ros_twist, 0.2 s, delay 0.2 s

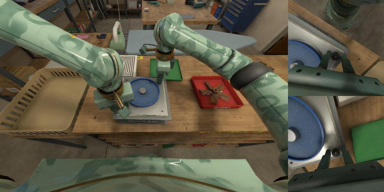R 491 -76 98, 0 0 -100, 100 -9 0, 36. L 325 92 98, 0 0 -100, -31 95 0, 36. Base. Camera 159 0 447, 55 0 -84, 0 -100 0

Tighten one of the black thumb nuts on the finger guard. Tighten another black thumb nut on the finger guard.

right_twist: {linear: {x: 0.000, y: 0.000, z: -0.002}, angular: {x: -0.04, y: 0.00, z: -2.20}}
right_gripper: {position: 0.000}
left_twist: {linear: {x: 0.000, y: 0.000, z: 0.000}, angular: {x: 0.00, y: -0.01, z: -2.23}}
left_gripper: {position: 0.000}
cmd_vel: {linear: {x: 0.000, y: 0.000}, angular: {z: 0.00}}
